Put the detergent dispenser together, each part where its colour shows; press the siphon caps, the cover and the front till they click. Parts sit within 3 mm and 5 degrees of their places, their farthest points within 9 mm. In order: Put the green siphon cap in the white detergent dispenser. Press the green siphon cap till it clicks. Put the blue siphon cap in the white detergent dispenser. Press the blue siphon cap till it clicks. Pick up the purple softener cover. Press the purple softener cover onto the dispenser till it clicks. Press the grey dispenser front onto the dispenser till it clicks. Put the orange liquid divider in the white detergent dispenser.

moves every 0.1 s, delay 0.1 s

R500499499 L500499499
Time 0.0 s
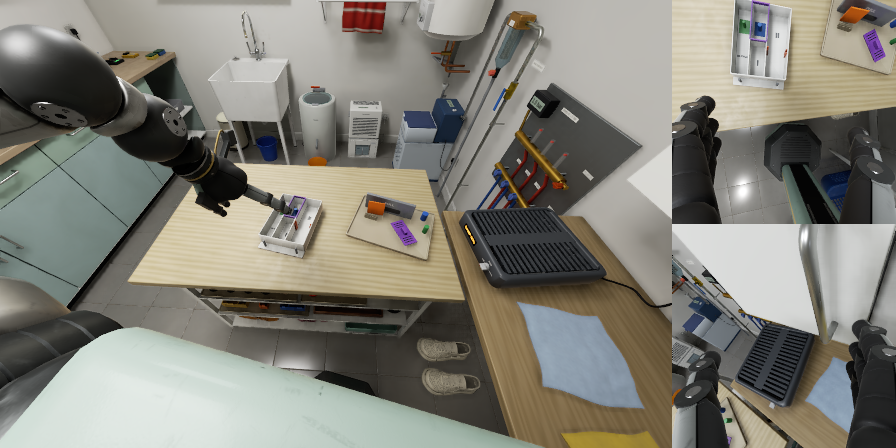C551 R648560299565552556549528417126t500425645i523574647m500574647r477574647e623499192 L457589338520592534596488476126t500576645i523426647m500426647r477426647e374532296 E514551

B501503502
B504512507
R498499499 L498500499 B507525514
B510537521
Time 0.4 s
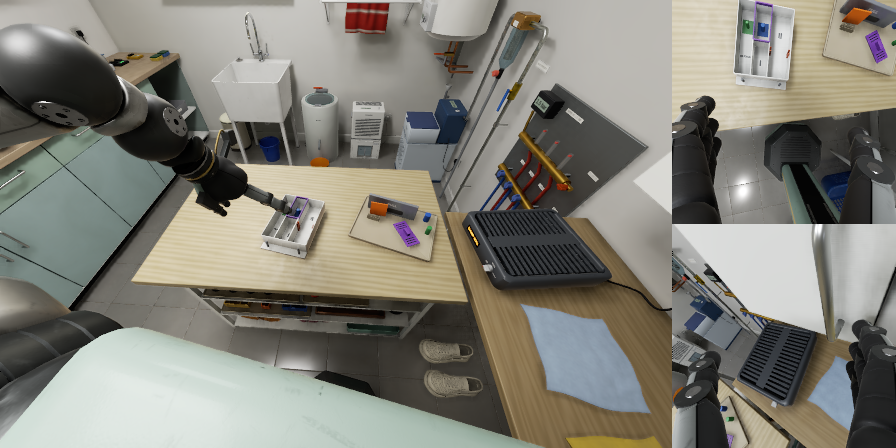C550 R648561300564552556549528418126t500425645i523574647m500574647r477574647e622499192 L457588339520592534596488476126t500576645i523426647m500426647r477426647e373532297 E514551

B513547527
B515555532
B516560535
B516561536
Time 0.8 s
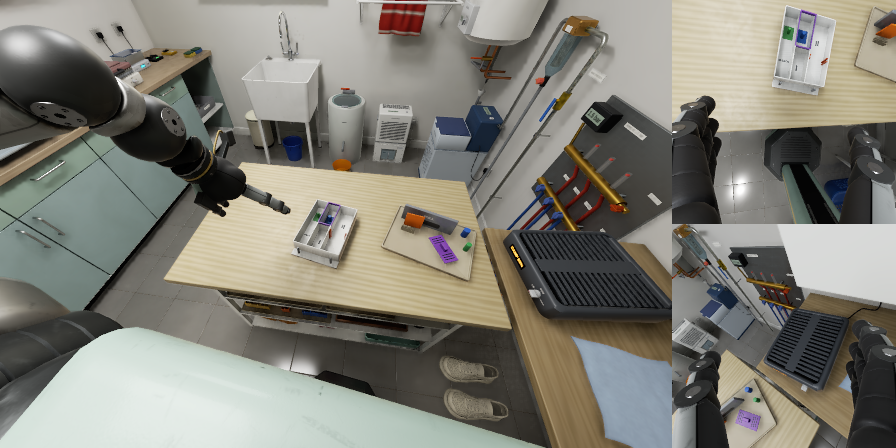C551 R648560300565552556549527417126t500425645i523574647m500574647r477574647e623499192 L457589338520592534596487476126t500576645i523426647m500426647r477426647e374532295 E514551

B517562536
B516559534
B514553532
B512545527
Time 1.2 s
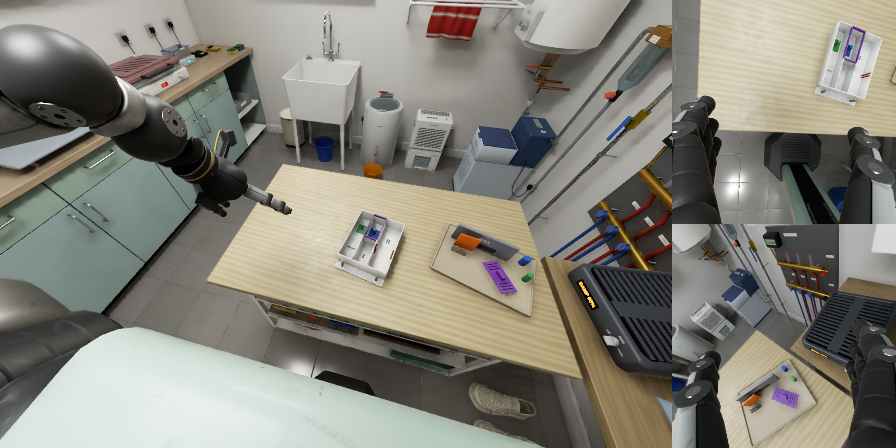C551 R648560299565552556549528417126t500425645i523574647m500574647r477574647e625499188 L457589338520592534596487476126t500576645i523426647m500426647r477426647e377532295 E514551

B510535521
B507524514
B503512507
hold
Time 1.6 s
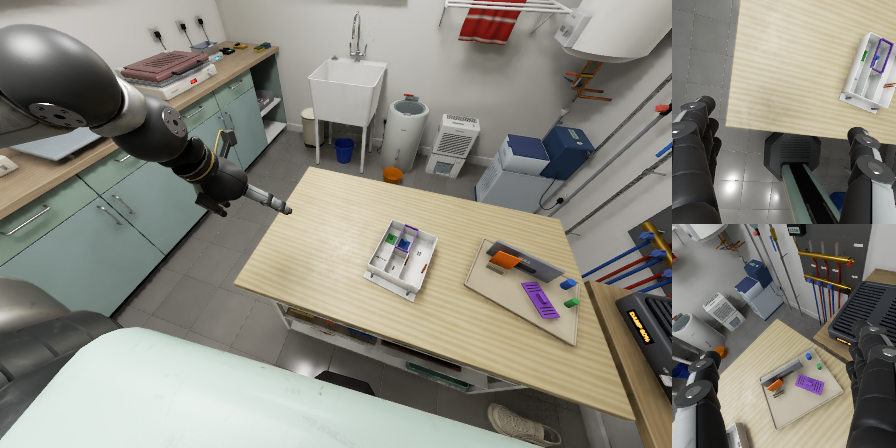C551 R649559299565552556549527417126t500425645i523574647m500574647r477574647e625499190 L458589338521592534596487476126t500576645i523426647m500426647r477426647e376531295 E514551

hold
hold
hold
hold
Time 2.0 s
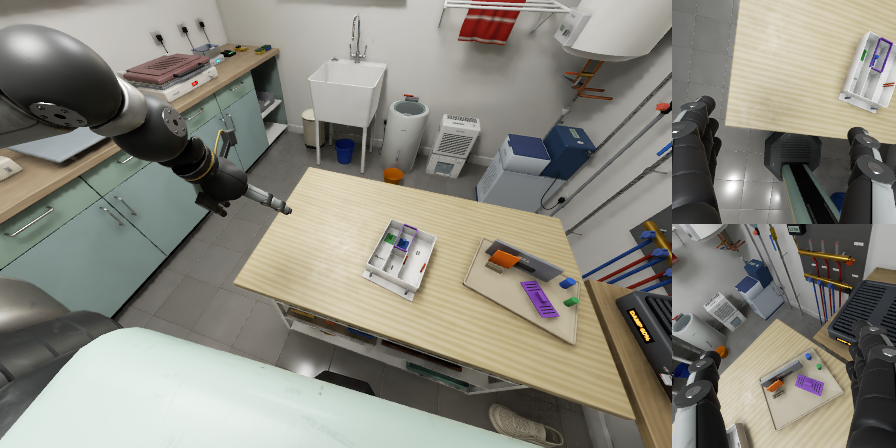C550 R648560300565552556549528418126t500425645i523574647m500574647r477574647e622499193 L457588338520592534596488476126t500576645i523426647m500426647r477426647e373532296 E514551

hold
hold
hold
hold
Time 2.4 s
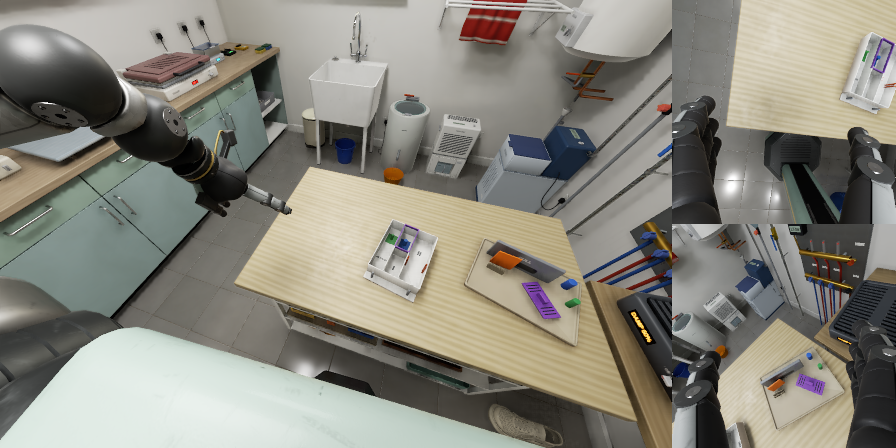C551 R648560299565552556549528417126t500425645i523574647m500574647r477574647e623499192 L457589338520592534596487476126t500576645i523426647m500426647r477426647e374532295 E514551

hold
Ri500503499r500503499
Ri500512495r500512495
Ri500518491r500518491
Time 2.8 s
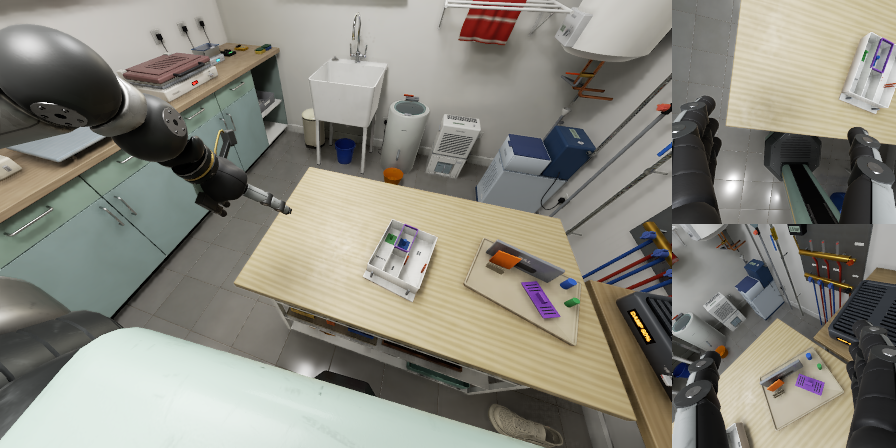C550 R648560299565552556549528417126t500425645i523575646m500574647r477575646e623499192 L457589338520592534596488476126t500576645i523426647m500426647r477426647e373532296 E514551

Ri500518490r500518490
Ri500518487r500518487
Ri500513490r500513490
hold
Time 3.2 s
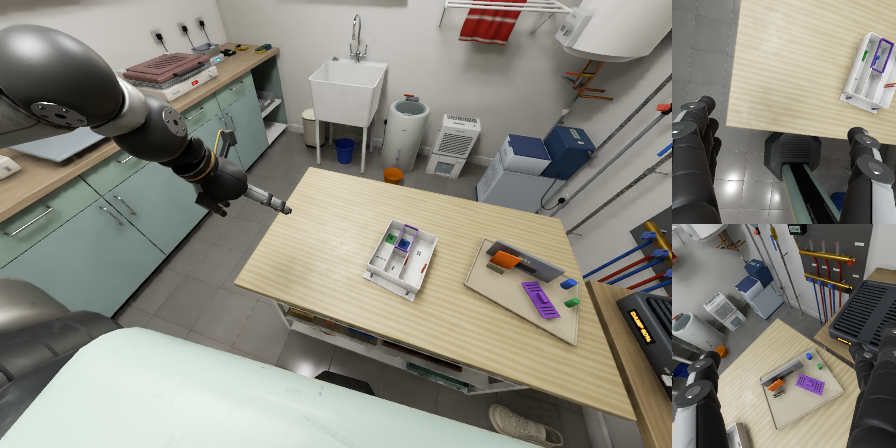C550 R648560299565552556549528417126t500424645i523598633m500574647r477598633e623499192 L457589338520592534596488476126t500576645i523426647m500426647r477426647e374532296 E514551

hold
hold
R499496499 L500497499
R500490499e500490501 L500490499e500491500
R500482498e501482501 L499481499e500482500
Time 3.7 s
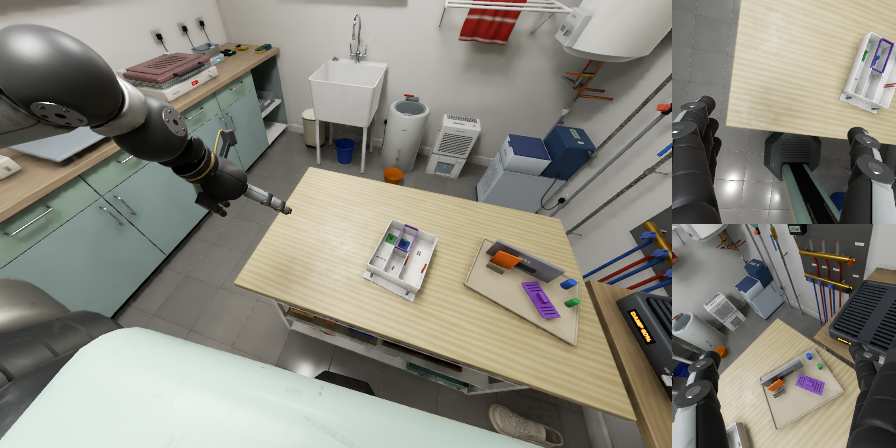C551 R648559299565552556549528417126t500424645i523602629m500574647r477602629e622499192 L457588338520592534596488476126t500576645i523426647m500426647r477426647e374531296 E514551

R500475498e500477501 L499475499e500477500
R499474498e499477500 L500474498e501477500
R499475499e499478500 L500476499e501478501
R500478499e500479501 L500479499e501479501
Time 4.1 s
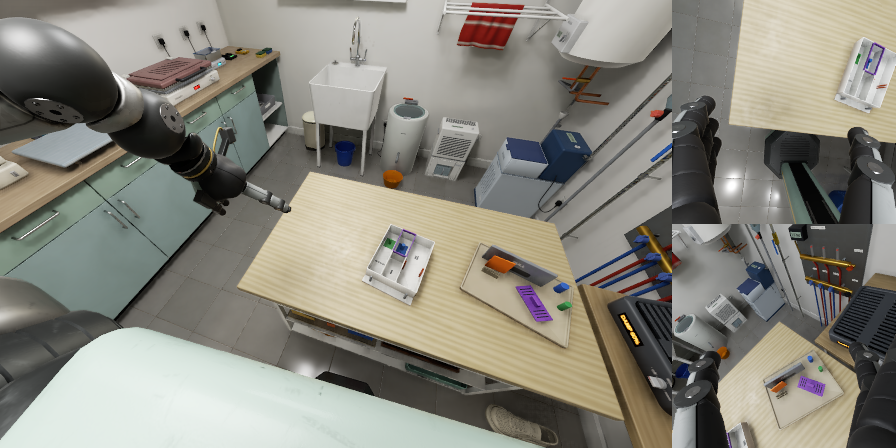C550 R648558299565552556549528417126t500424645i523602629m500574647r477602629e622499192 L457587338520592534596488476126t500576645i523426647m500426647r477426647e374531296 E514551

R500480499e501479502 L500480499e500479500
R500481499e501480502 L500480499e500480500
R500483499e502481502 L499483499e500482500
R500490498e503486503 L499490498e500488501
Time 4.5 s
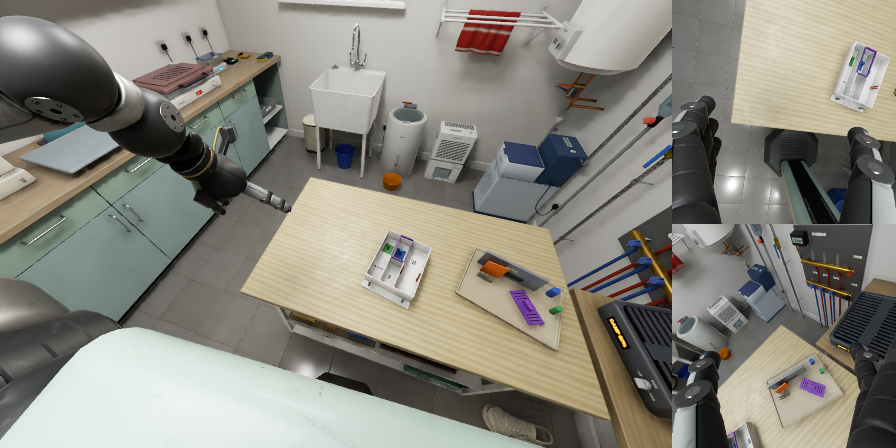C551 R648558299565552556549528417126t500424645i523602629m500574647r477602629e622499192 L457587338520592534596488476126t500576645i523426647m500426647r477426647e374531296 E514551

R499497498e502495503
hold
hold
hold
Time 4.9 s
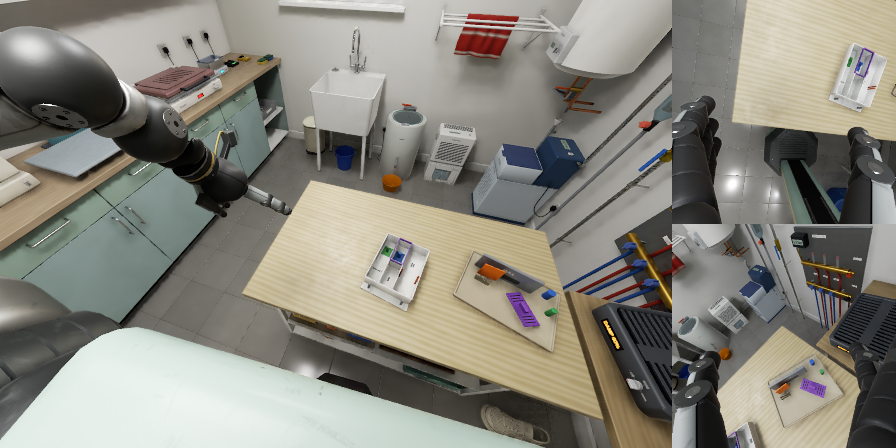C551 R648560299565552556549528417126t500424645i523602629m500574647r477602629e623499192 L457589338520592534596488476126t500576645i523426647m500426647r477426647e374532296 E514551

hold
E488500
E462499
E428499
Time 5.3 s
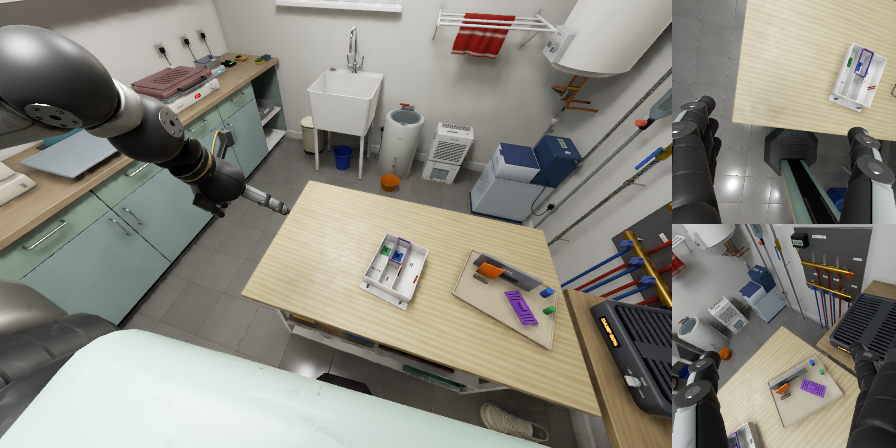C550 R646560303563552557551528419126t500424645i523602629m500574647r477602629e624499195 L455589337519592535597488478126t500576645i523426647m500426647r477426647e372532293 E512551

E398498
E381498
E383498
E401499
